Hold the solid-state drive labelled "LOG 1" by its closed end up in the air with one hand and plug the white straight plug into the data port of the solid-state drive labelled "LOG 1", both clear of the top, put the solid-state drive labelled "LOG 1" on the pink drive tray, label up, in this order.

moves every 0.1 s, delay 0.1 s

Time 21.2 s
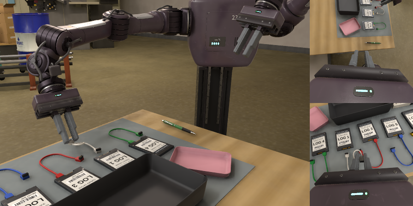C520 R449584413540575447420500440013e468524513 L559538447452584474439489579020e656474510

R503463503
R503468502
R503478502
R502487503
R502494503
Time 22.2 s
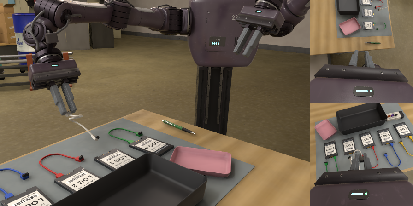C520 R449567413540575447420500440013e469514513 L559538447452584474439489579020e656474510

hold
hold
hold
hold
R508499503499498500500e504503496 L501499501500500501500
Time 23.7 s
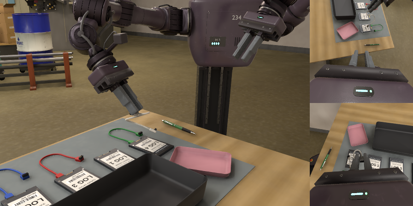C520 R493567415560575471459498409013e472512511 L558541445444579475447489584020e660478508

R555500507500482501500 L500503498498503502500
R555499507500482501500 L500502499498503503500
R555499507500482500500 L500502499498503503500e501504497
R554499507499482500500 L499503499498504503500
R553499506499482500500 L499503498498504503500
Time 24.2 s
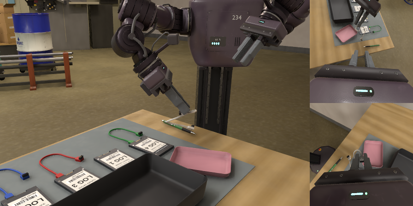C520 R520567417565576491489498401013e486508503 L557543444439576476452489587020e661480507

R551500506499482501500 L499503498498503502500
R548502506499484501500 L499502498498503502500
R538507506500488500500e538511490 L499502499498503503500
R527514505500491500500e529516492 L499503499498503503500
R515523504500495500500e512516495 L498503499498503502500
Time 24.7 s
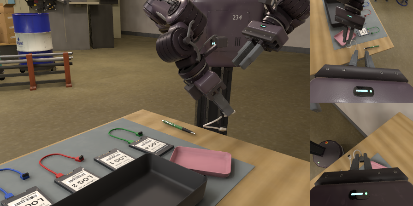C520 R548570419563576512522497403013e506508496 L556545442433571478459490591020e663483505

R505530503500498500500e503518497 L498503499498503502500
R500533502 L497503499498503502500
R499533502 L498503498498504503500
R500528502 L499502498498504503500
R500522502 L499503499498503502500
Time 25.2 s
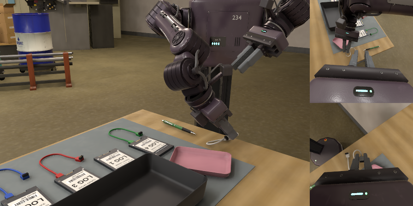C520 R550587419563576515526497403013e509516494 L555547441429567480466492594020e664486504

R500515503 L499503499498503502500
R500509503 L499502499498503503500
R500505503 L499502499499503502500
R500503503500500500511 L499502499499503502500
L499502500
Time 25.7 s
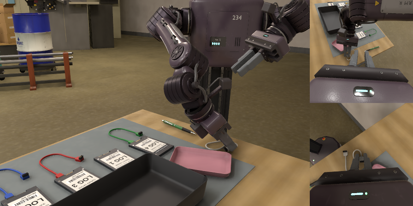C520 R551594419563576514526497403013e509521493 L555549439425564483472493596020e665489503

hold
L499499501499500500500
hold
hold
hold
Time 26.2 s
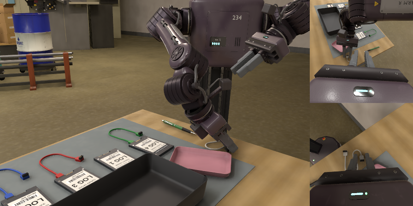C520 R551594419563576515526497403024e509522493 L554549439424563483473494596020e665490502

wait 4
R498499503 L499499502
R497499503
hold
hold
L500500501
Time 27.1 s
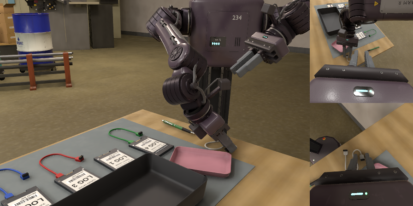C520 R550594419563576515526497403024e509521493 L554549439424563483473494596020e665490502

R500493502
R500485502499500500540 L500500501
R499474503499500500540e502489500 L499503498
R498467503500501500540 L498509494
R494470500501503500540 L496520488500498501500
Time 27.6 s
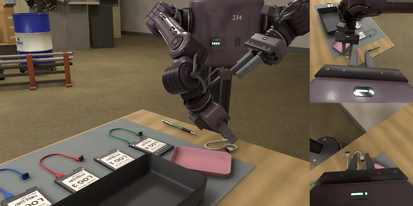C520 R550586419563576514526496403024e508518494 L554550438424563483473494596020e664490502

R487480498501506501540 L494529481500497501500e485516485
R478489494501510502536 L492537475499497500500e478519482
R469495491501514502500 L491541472499497500500e476525480
R464498490501517502500 L492541474499497501500e477529481
R461499489501519503500 L493538477499497501500e479528485
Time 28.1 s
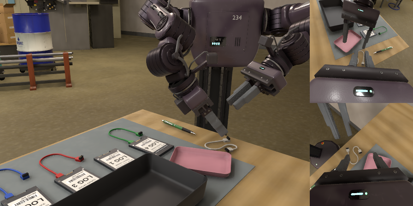C520 R538578415562578504507499400079e503512496 L550569425425562479469494595020e656499494

R460498489501519503500 L496532484499497500500
R460498489501519503500 L498525491
R460498489501519503500 L500518497
R460498489501519503500 L501513500
R460498489501519503500e503508498 L501507501
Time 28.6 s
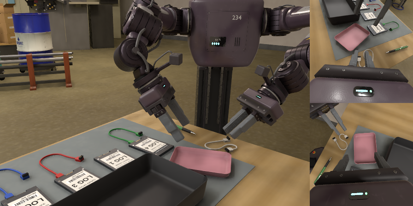C520 R515577408556581484471501404080e493512499 L547585419425562476466495594020e648510489

R460498489501519503500e507509497 L501503501
R461498489501519503500e507509496 L501501501
R461499490501518504500e508509496
R466501492501516503500
R472504494501513502500e503510498
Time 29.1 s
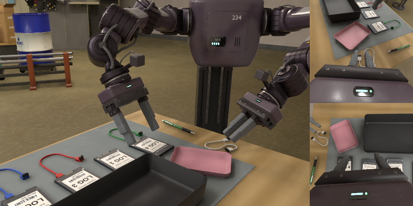C520 R494577401544585469442501419080e493516498 L547586419425562476466495594020e648512488

R482510497500509502500e497508501
R491514500500505501500e498510500
R497515502
R501514503
R502510503
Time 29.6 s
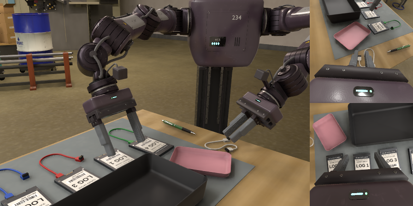C520 R485584398537586465431500428080e492520498 L547586419425562476466495594020e648512488

R502506503
hold
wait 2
R502499504
hold
hold
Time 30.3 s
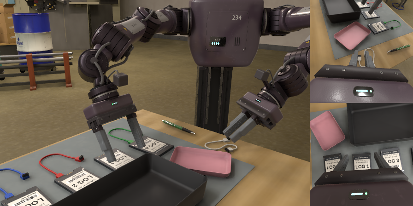C520 R485587398537586464431500428080e493522498 L547586419425562476466495594020e648512488

hold
hold
R503498505 L502499501
hold
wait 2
R502500504 L502505501500498501500
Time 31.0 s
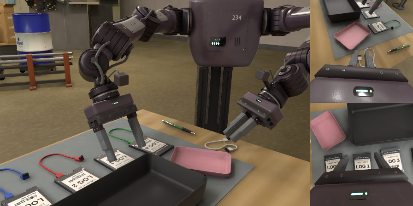C520 R485587398537586465431500428080e492521498 L548586419425562476466495594020e648512488

R502503504 L503510500499496502500
R502507504 L502512500499497501500
R502509504 L501511500500498500500
R502511504 L501510501
R501511504 L501507501500500500480
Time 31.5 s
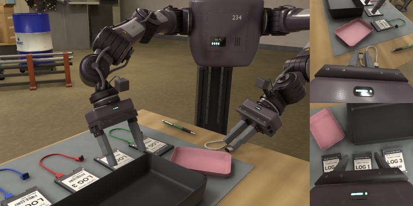C520 R485590398537586465431500428080e492523498 L548592418426561472461495592020e649515488

R502508503499501501500 L501503501
R502505504 L501501502
R502502504500500500500
hold
hold
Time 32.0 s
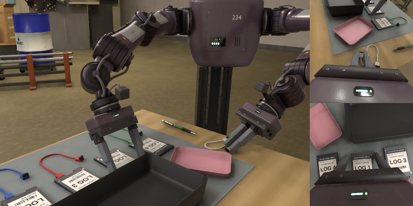C520 R485594398537586464430500428080e492525498 L548594418426561472462495592013e648517488

R502498504500500500460
R501498504500500500460
R501498504499500500460
R502499504
R502499504500500500490
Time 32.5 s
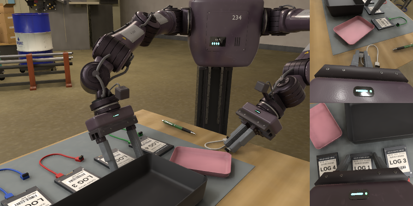C520 R485594398537586464430500428070e492525498 L548594418426561473462495592013e648517488

R502499504500500500490
R502499504500501500490
hold
hold
L501497501
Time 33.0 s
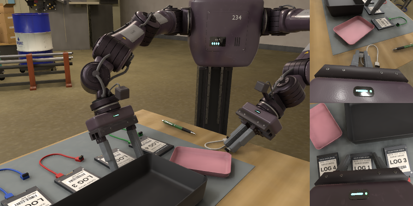C520 R485594398537586464430500429069e492525498 L548594418426561473462495592013e648517488

L501493501e497496500
R502496503 L501484501e499491501
R502492504 L501474501e502489502
R502481504 L501464501500499500500e503482504
R502471504 L500458503e502478505
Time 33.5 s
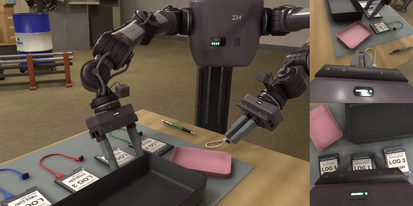C520 R485592398537586464430500429069e492524498 L548586418426561472461495592013e649513488

R505465506500503500500 L498459506500496499500e502478506
R509465507500507500500 L496465509500493499500e501480506
R514471509501511500500 L493474512500490498500
R519479511501514500500e470489517 L492483514500488497500
R522485511501516501500 L491490516500487497500
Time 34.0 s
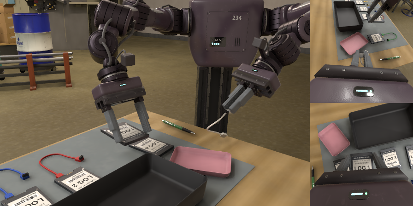C520 R490575400532586460421500438069e485514502 L546567422431563463450496586013e652500492

R523489510500518500500 L491494516500487497500
R525492510500518500500 L492496516500486497500
R525492509500518500500 L492495516500486497500
R524492509501519500500e503496499 L492495517500486497500
R523492510501519500500e507494496 L492495517500486497500
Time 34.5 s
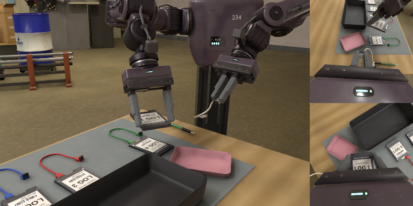C520 R502570404516586452405500469069e473513510 L541564431447566447429499570013e646493493

R523492511500518500500 L492496517500486497500
R523492510500519500500 L492496517500486497500e469491502
R523492510501519501500 L492495517500487497500e468491503
R524492510501519501500 L493495516500487498500e468495503
R524492510501519500500 L494495514500488498500e471500502
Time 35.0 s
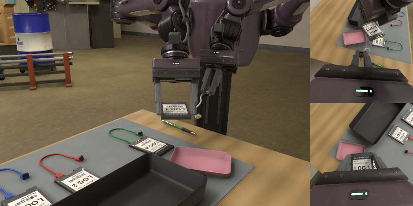C520 R514566409497587450400500505069e477509508 L536562440466569436413503550013e631488495

R523492511501518500500e527486489 L495497511501491498500e477505500
R520492510500516500500e528481491 L497498505501494499500e485507498
R517494509500514501500e526484492 L498499500500497499500e492508497
R513496507501510500500e522489494 L497499496
R508497504501506500500e515494496 L497500494
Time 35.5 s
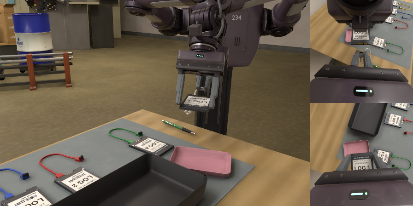C520 R524563413483587453406499533069e490502502 L533561443476570433408505538013e620489495

R503498502500503500500e508499497 L498500494
Re504501498 L498499495
L499499497
L500499498
hold
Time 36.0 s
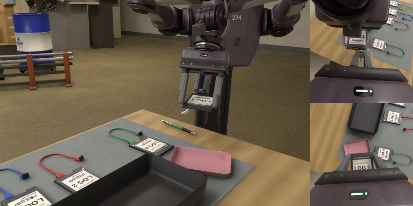C520 R526563414481587455408499539069e493500502 L532561439476570433408506538013e619490495

hold
hold
hold
hold
hold
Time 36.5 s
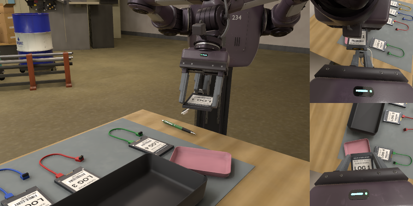C520 R526563414481587455408499538069e493500502 L532562439476570432408506538013e618490495

hold
hold
hold
R501499500
R500499499
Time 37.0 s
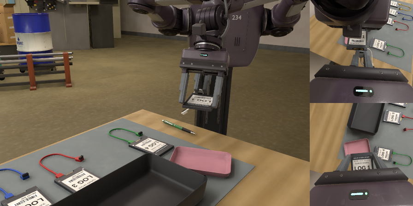C520 R526563414481587455408499538069e493500502 L532562439476570432408506538013e618490495

hold
hold
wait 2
L501499501500500501500
L501499500500499502500
L500499499500499502500
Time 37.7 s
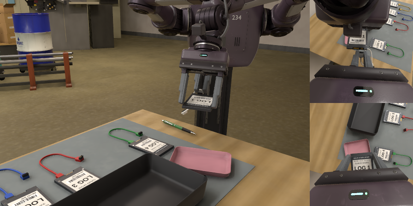C520 R526563413481587455408499538069e493500502 L532561439476570432408505538013e619490495

L500499498500500502500
L500499499499500502500
L501499500
L501499500e501508496
L501498499e502510495
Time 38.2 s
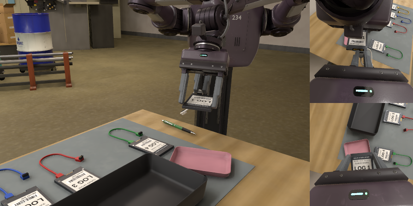C520 R526563413481587455408499538069e493500502 L531561438474568432407502538013e619491494

L501499498e501510495
L500499498
L500499498499499501500
L500498497
L500498496
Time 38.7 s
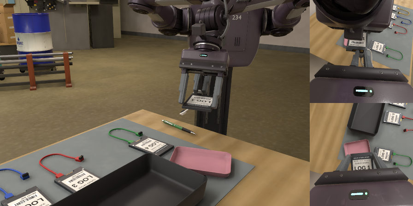C520 R526563413481587455408499538069e493500502 L531561437474568432407502537013e620494493

L500497495
L500498495498500501500
hold
hold
L501497497
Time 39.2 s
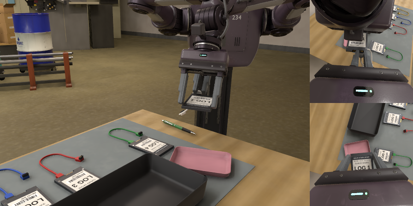C520 R525563412481587454408500538069e493500502 L530561436474568432407502537013e620495493

hold
hold
hold
hold
hold
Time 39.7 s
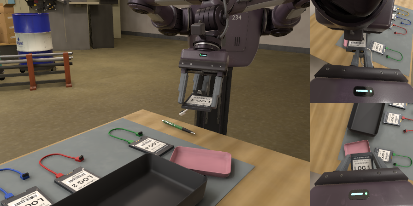C520 R525562412481587454408500538069e493500502 L530561436474568432407502537013e620494493

L501498496
L500498494
L500498493498499501500
L500498493497499501500
L500497492
L500497492
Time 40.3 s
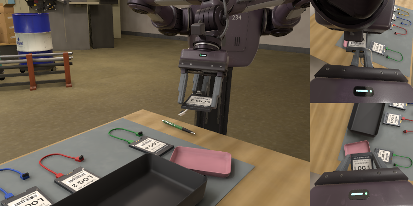C520 R525562412481586453408500538069e493500502 L530561435474568431407502537013e619495493

hold
hold
hold
hold
hold
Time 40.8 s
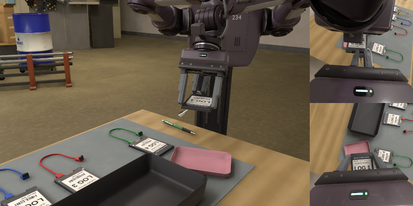C520 R525562412480586453408500539069e493500502 L530561434474568431407502537013e619495493

L501498496
L502498498499500501500
L503498502501500500500
L503498505502500500500
L503499506501500500500
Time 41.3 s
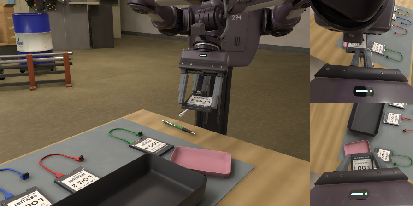C520 R525563413481587454408500539069e493500502 L530561435474569432407502537013e620495492

L502499506501500500500
hold
L501500504
hold
hold
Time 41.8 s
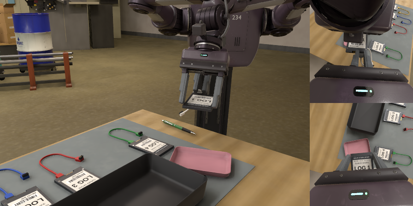C520 R526563414481588456408499538069e493500502 L531561436474570433407501537013e620495492

hold
L501499503
L501499502
L500499501500500500500
L500499500499500500516
hold
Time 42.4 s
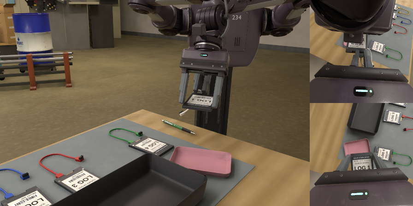C520 R526563413481587455408499538069e493500502 L530561436474570433407501537013e620495492

hold
hold
hold
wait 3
L502499502
L503495505
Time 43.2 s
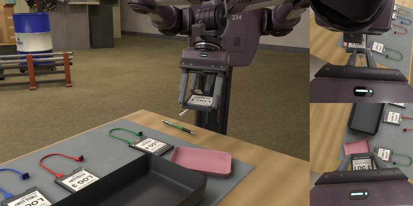C520 R526563413481587455408499538069e493500502 L530561436474569433407502537029e620495492

L505491509
L509484516e508489504
R502499501500498500500e502496501 L515479521
R503499501499493501500e499493503 L523479519
R503499500499489501500 L531483516
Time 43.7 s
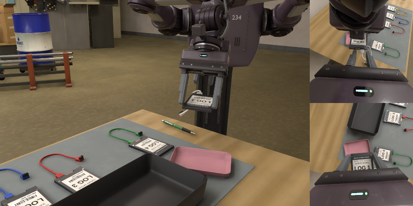C520 R526563413481587455407500537069e493499502 L534555442474569432407502537029e624490494

R504501499500486501500 L538484515
R504502498500483501500 L542484515
R504502499499481501500 L539485514e538493509
R504502500499481501500 L533487512
R504502499499481501500 L523490509
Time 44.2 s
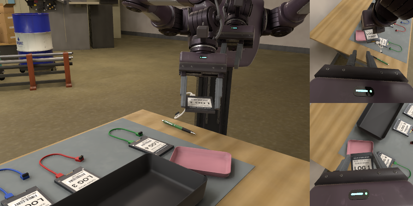C520 R527564412493586450400497510069e487499505 L554546449474569432407501537029e644485497

R504502499499481502500 L514494506
R504502499499481502500 L507498503
R504502499499481501500
R504502500500482501500
R504502500500482501500 L500499501
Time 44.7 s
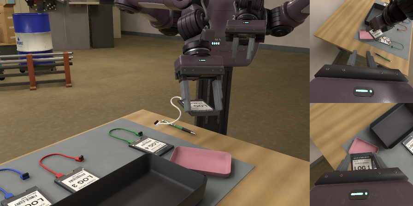C520 R529566411509586449404494473069e481500508 L561543452474569433407501537029e652485499

R504501500499481501500
R504501500499481502500
R504501500499481502500
R504502501499481501500
R504502501500482501500
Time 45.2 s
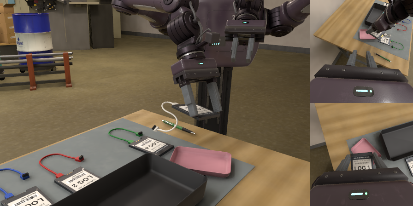C520 R531567410524586454420491441069e480502508 L561543451474569433407502537029e651485499

R504502501500482502500
R504501501499481502500
R503501501499481501500
R504502501499482501500
R504502501499482502500
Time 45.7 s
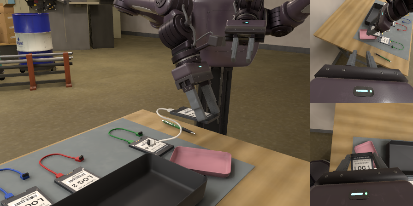C520 R533569410535586464443489418069e482502507 L561543451474569433407502537029e651485499

R503502501500485502500
R502504501500488501500
R502514501500492501500
R502523500499496501500
R503523496
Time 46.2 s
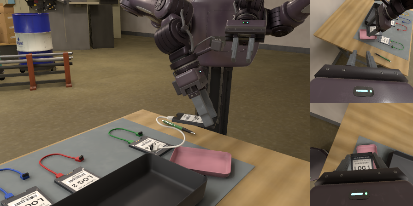C520 R534572409542587475470487405069e488503503 L561543451474569433407502537029e651485499

R504518491
R507515486
R509514483500500500500
R509513483
R507511485
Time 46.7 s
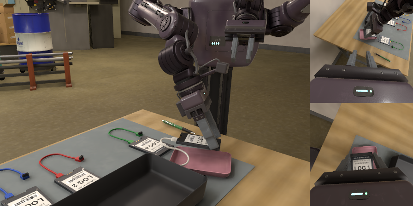C520 R536583404543587475471487405069e496510498 L561543451474569433407502537029e651484499

R505507489
R503503495
R501501499
hold
R500499503
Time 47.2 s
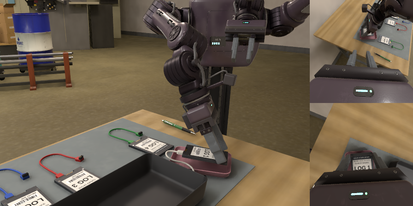C520 R539588397543587475472487405069e507515494 L561543451474569433407502537029e651484500

hold
hold
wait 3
R499499503
R499499504
hold
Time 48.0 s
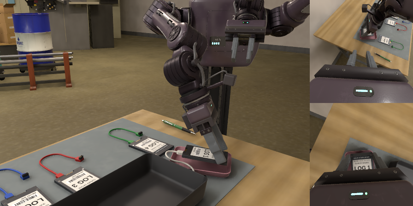C520 R539588397543587475471487405069e506515494 L561543451474569433407502537029e651484500

hold
hold
hold
R501501502
R500504502
R500505503
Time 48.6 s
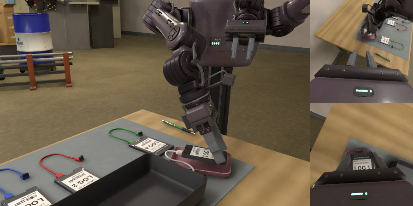C520 R539588397543587475471487405069e506515494 L561543451474569433407502537029e651485499

R499505502500500500500
R499506502
R500505503
R500502503500500500510
R500500503500500500506
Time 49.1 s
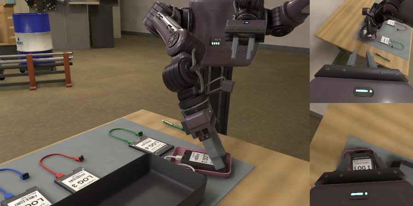C520 R539591397543587475472487405069e507518494 L561543451474569433407502537029e651485499

hold
hold
hold
hold
hold
